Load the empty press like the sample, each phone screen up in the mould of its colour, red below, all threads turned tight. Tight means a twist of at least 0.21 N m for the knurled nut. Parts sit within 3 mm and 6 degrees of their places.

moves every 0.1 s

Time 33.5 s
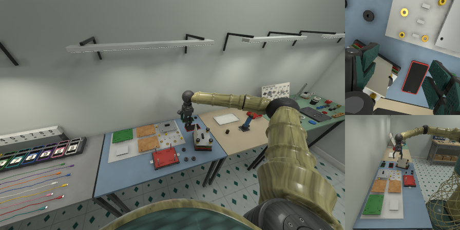C539 R529656425500600500471500596082e628579359

R532494540e500500500
R532496541e500500500
R531501540
R525515532501500499500
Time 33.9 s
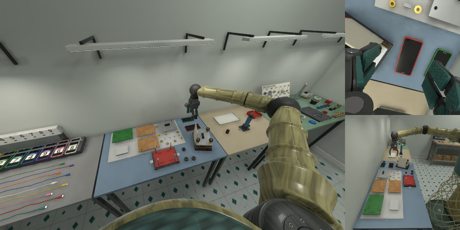C539 R543654443500600499471501596082e628578359

R518529525
R511542515
R506549509
R504551505e492523503
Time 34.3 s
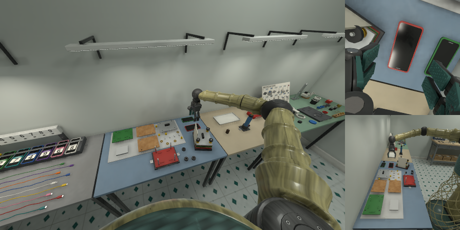C539 R550671451500600499471501596082e624584361

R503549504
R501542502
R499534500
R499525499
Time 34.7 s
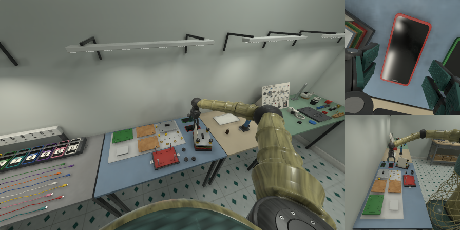C539 R551691453500600500471501596082e620593363

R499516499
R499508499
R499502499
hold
